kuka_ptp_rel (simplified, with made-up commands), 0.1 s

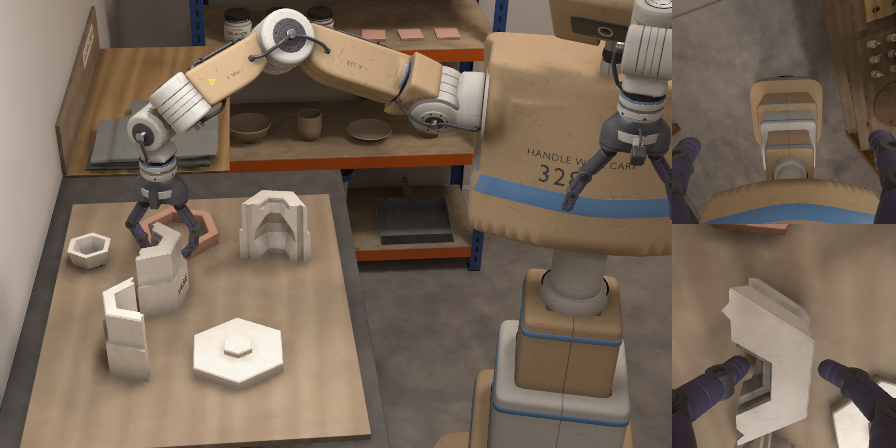R joints -23 121 -22 63 -58 46 -13, 239 -718 119, -1 0 -100, -1 100 0, 53, tips 0 -35 146, 0 35 146. L joints 159 -18 -134 67 -40 84 -81, 347 4 351, 0 0 -100, 0 -100 0, 126, tips 0 75 146, 0 -74 147. Torso joints 506. Base. Camera 1648 -190 1122, -83 -14 -54, -17 99 1

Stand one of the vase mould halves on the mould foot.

R: PTP_REL {A1 -0.14, A2 -0.08, A3 0.05, A4 -0.05, A5 0.11, A6 -0.04, A7 0.04}
R: GRIP(53.7)
